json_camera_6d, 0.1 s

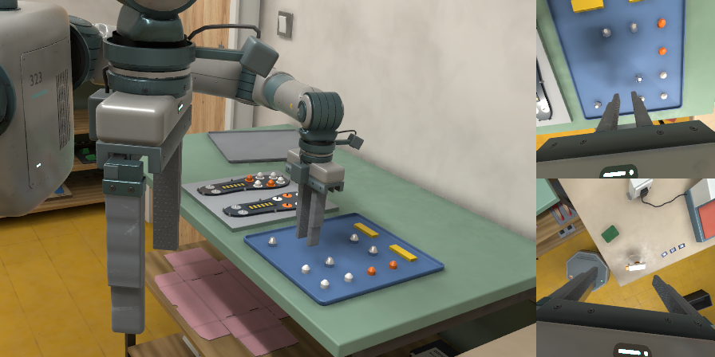R -104 83 534, -7 93 36, -5 35 -93, 128. L 79 115 1219, -7 93 36, 53 34 -78, 27. Base. Camera 595, 7 -93 -36
{"right": {"position": [-0.104, 0.083, 0.534], "rotation": [0.996, 0.086, -0.023, -0.052, 0.353, -0.934], "gripper": 0.128}, "left": {"position": [0.079, 0.115, 1.219], "rotation": [0.847, -0.135, 0.515, 0.528, 0.342, -0.777], "gripper": 0.027}, "base": [0.000, 0.000, 0.000]}

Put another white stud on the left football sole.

{"right": {"position": [-0.104, 0.083, 0.534], "rotation": [0.996, 0.085, -0.023, -0.052, 0.354, -0.934], "gripper": 0.128}, "left": {"position": [0.076, 0.147, 1.179], "rotation": [0.847, -0.133, 0.515, 0.527, 0.338, -0.779], "gripper": 0.027}, "base": [0.000, 0.000, 0.000]}
